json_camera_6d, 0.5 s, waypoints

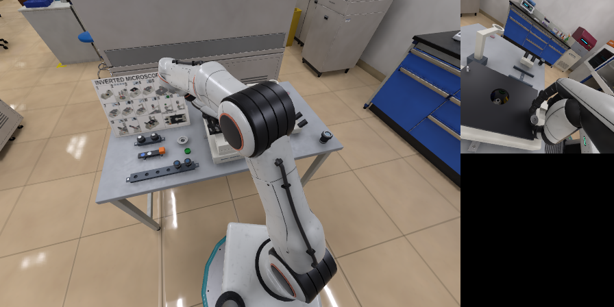R -56 -123 771, 0 59 81, 100 1 0, 10, tips 8 44 176, 37 85 178, 9 64 98, -14 59 88, -31 58 80. Base. Camera 1434, 0 -60 -80
{"arm": {"position": [-0.056, -0.123, 0.771], "rotation": [0.008, -0.805, 0.593, 1.000, 0.008, -0.003], "gripper": 0.010, "thumb": [0.008, 0.044, 0.176], "index": [0.037, 0.085, 0.178], "middle": [0.009, 0.064, 0.098], "ring": [-0.014, 0.059, 0.088], "little": [-0.031, 0.058, 0.080]}, "base": [0.000, 0.000, 0.000]}

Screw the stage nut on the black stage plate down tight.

{"arm": {"position": [-0.056, -0.123, 0.771], "rotation": [0.008, -0.802, 0.598, 1.000, 0.003, -0.009], "gripper": 0.000, "thumb": [0.011, 0.054, 0.175], "index": [0.036, 0.074, 0.177], "middle": [0.009, 0.064, 0.097], "ring": [-0.014, 0.059, 0.088], "little": [-0.030, 0.058, 0.079]}, "base": [0.000, 0.000, 0.000]}
